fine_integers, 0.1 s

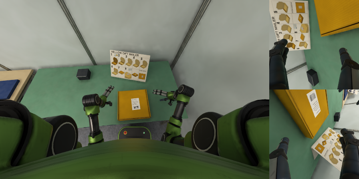R 413 -207 171, 26 77 -58, 18 55 82, 126, tips 0 -75 146, 12 74 147, -12 74 147. L 411 204 201, 73 -30 -62, -57 24 -79, 126, tips 0 75 146, 12 -74 147, -12 -74 147. Base. Head 0 62. Camera 96 0 893, 47 0 -88, 0 -100 0
41300,-20710,17122,4271,26309,13630,12610,0,-7533,14565,1151,7364,14685,-1152,7352,14677,41051,20420,20108,-13608,20450,-9926,12610,0,7528,14552,1152,-7384,14684,-1151,-7427,14705,0,0,0,-6,10812

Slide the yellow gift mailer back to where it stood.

41349,-20977,17544,4354,26268,13678,12610,0,-7525,14570,1151,7401,14670,-1152,7389,14663,41022,20438,20115,-13607,20448,-9929,12610,0,7580,14520,1152,-7375,14690,-1151,-7417,14711,1,0,-3,0,10812
